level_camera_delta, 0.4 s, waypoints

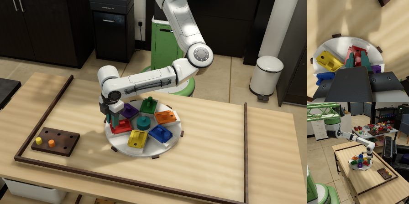R -140 900 863, 0 100 0, -74 0 68, 20. Base. Camera 986, 2 67 74, 100 -3 0

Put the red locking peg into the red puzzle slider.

R499504500500500500480 B500500500
